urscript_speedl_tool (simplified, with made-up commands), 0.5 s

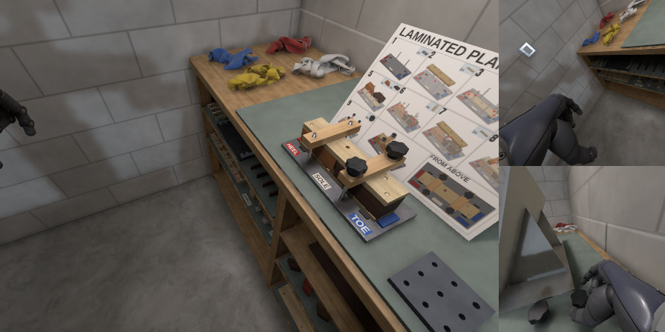R 625 403 266, -67 71 21, 15 -15 98, 29, tips 15 16 124, 15 77 125, 6 43 74, -10 40 64, -21 39 57. L -383 250 289, 0 100 0, 0 0 -100, 44, tips 15 -6 124, 15 -87 125, 6 -44 74, -10 -40 66, -21 -39 59. Base. Head 0 46. Camera 451, 0 72 69, 100 0 0

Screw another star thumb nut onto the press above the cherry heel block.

right: speedl(in_tool([0.024, 0.005, -0.023, 0.00, 0.00, 0.00]), a=5)
right: rq_move(176)
right: set_thumb([0.000, 0.000, 0.000])
right: set_index([0.000, 0.000, 0.000])
right: set_middle([0.000, 0.000, 0.000])
right: set_ring([0.000, 0.000, 0.003])
right: set_little([-0.001, 0.000, 0.004])
left: speedl(in_tool([0.000, 0.000, 0.000, 0.00, 0.00, 0.00]), a=5)
left: rq_move(137)
left: set_thumb([0.000, 0.000, 0.000])
left: set_index([0.000, 0.000, 0.000])
left: set_middle([0.000, 0.000, 0.000])
left: set_ring([0.000, 0.000, 0.000])
left: set_little([0.000, 0.000, 0.000])
set_base([0.000, 0.000, 0.000])
set_head([0.00, 0.00])
